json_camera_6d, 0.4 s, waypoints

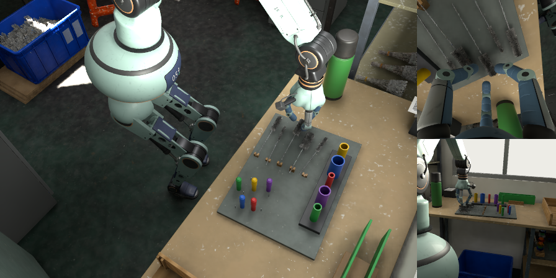R 271 -54 1071, 8 60 80, 1 -80 60, 35, tips 0 -25 147, 22 13 146, -23 13 146. Base. Camera 905, -8 -59 -80
{"arm": {"position": [0.271, -0.054, 1.071], "rotation": [-0.997, 0.041, 0.068, 0.008, -0.798, 0.603], "gripper": 0.035, "thumb": [0.000, -0.025, 0.147], "index": [0.022, 0.013, 0.146], "middle": [-0.023, 0.013, 0.146]}, "base": [0.000, 0.000, 0.000]}

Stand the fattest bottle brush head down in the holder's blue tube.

{"arm": {"position": [0.253, -0.055, 1.059], "rotation": [-0.993, 0.022, 0.112, 0.049, -0.804, 0.593], "gripper": 0.035, "thumb": [0.000, -0.026, 0.147], "index": [0.022, 0.013, 0.146], "middle": [-0.023, 0.013, 0.147]}, "base": [0.000, 0.000, 0.000]}
